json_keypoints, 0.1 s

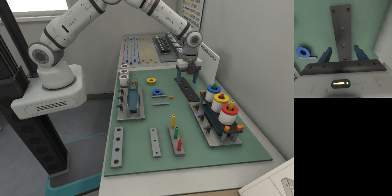R 678 -208 873, 0 0 -100, 99 -17 0, 74. Base. Camera 260 -814 1302, 25 76 -59, 94 -33 -3
{"arm": {"points": [678.5, -208.8, 993.4, 631.7, -200.6, 873.5, 724.6, -216.1, 873.3]}, "base": [0.0, 0.0, 0.000]}

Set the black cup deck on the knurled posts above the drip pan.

{"arm": {"points": [678.9, -208.7, 969.0, 632.3, -200.6, 849.1, 725.2, -216.2, 848.9]}}
